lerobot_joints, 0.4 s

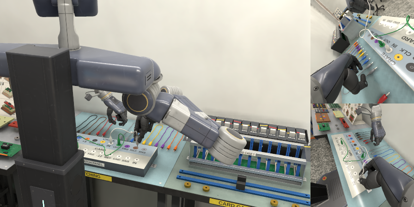R joints 84 64 -99 132 81 -70 15, 265 -123 136, -39 20 -90, 73 66 -17, 0, tips 8 39 123, 18 56 125, 6 45 63, -10 43 56, -22 42 51. L joints 36 83 -108 84 118 -46 -65, 468 53 69, 7 -1 -100, 10 100 -1, 6, tips 17 -32 106, 18 -61 108, 6 -44 74, -10 -41 66, -21 -39 60. Torso joints 560. Base. Camera -829 -551 787, 88 28 -39, 31 -95 1
{"right_j1.pos": 83.7, "right_j2.pos": 63.8, "right_j3.pos": -99.5, "right_j4.pos": 132.4, "right_j5.pos": 81.4, "right_j6.pos": -70.4, "right_j7.pos": 14.7, "right_grip.pos": 0, "right_thumb_x.pos": 8.5, "right_thumb_y.pos": 38.9, "right_thumb_z.pos": 123.1, "right_index_x.pos": 17.5, "right_index_y.pos": 56.1, "right_index_z.pos": 125.4, "right_middle_x.pos": 6.2, "right_middle_y.pos": 45.5, "right_middle_z.pos": 62.5, "right_ring_x.pos": -10.0, "right_ring_y.pos": 43.2, "right_ring_z.pos": 55.9, "right_little_x.pos": -22.3, "right_little_y.pos": 42.2, "right_little_z.pos": 50.6, "left_j1.pos": 35.5, "left_j2.pos": 83.1, "left_j3.pos": -108.2, "left_j4.pos": 83.7, "left_j5.pos": 118.0, "left_j6.pos": -46.1, "left_j7.pos": -64.9, "left_grip.pos": 6, "left_thumb_x.pos": 17.2, "left_thumb_y.pos": -31.9, "left_thumb_z.pos": 106.4, "left_index_x.pos": 18.0, "left_index_y.pos": -61.5, "left_index_z.pos": 107.7, "left_middle_x.pos": 6.5, "left_middle_y.pos": -43.6, "left_middle_z.pos": 74.1, "left_ring_x.pos": -9.7, "left_ring_y.pos": -40.6, "left_ring_z.pos": 65.9, "left_little_x.pos": -21.5, "left_little_y.pos": -39.2, "left_little_z.pos": 59.6, "t1.pos": 560.4, "forward.pos": 0.0, "left.pos": 0.0, "turn_left.pos": 0.0}

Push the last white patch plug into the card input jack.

{"right_j1.pos": 87.3, "right_j2.pos": 59.8, "right_j3.pos": -110.9, "right_j4.pos": 128.6, "right_j5.pos": 73.4, "right_j6.pos": -65.0, "right_j7.pos": 9.5, "right_grip.pos": 0, "right_thumb_x.pos": 18.5, "right_thumb_y.pos": 66.7, "right_thumb_z.pos": 110.4, "right_index_x.pos": 21.1, "right_index_y.pos": 28.3, "right_index_z.pos": 111.2, "right_middle_x.pos": 6.2, "right_middle_y.pos": 45.5, "right_middle_z.pos": 62.4, "right_ring_x.pos": -10.1, "right_ring_y.pos": 43.1, "right_ring_z.pos": 56.3, "right_little_x.pos": -22.0, "right_little_y.pos": 42.2, "right_little_z.pos": 50.5, "left_j1.pos": 32.0, "left_j2.pos": 82.0, "left_j3.pos": -109.7, "left_j4.pos": 80.7, "left_j5.pos": 118.1, "left_j6.pos": -43.9, "left_j7.pos": -58.3, "left_grip.pos": 6, "left_thumb_x.pos": 17.3, "left_thumb_y.pos": -32.0, "left_thumb_z.pos": 106.4, "left_index_x.pos": 18.2, "left_index_y.pos": -62.0, "left_index_z.pos": 108.5, "left_middle_x.pos": 6.4, "left_middle_y.pos": -43.2, "left_middle_z.pos": 73.8, "left_ring_x.pos": -9.9, "left_ring_y.pos": -40.8, "left_ring_z.pos": 65.2, "left_little_x.pos": -21.3, "left_little_y.pos": -39.2, "left_little_z.pos": 59.7, "t1.pos": 560.1, "forward.pos": 0.0, "left.pos": 0.0, "turn_left.pos": 0.0}
